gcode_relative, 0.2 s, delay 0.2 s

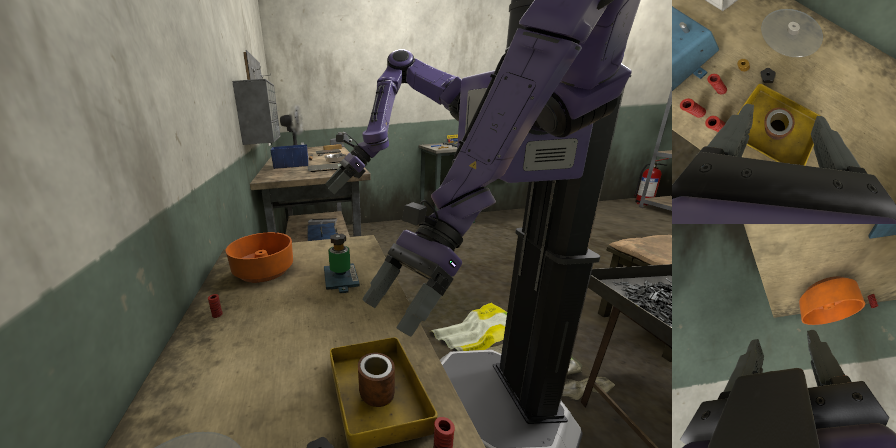R 533 -166 1002, 73 13 -67, -17 99 0, 58. L 437 458 952, 61 36 -71, 51 -86 0, 74. Camera 494 865 1246, 3 -94 -34, -100 -1 -7

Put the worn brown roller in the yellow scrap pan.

M2
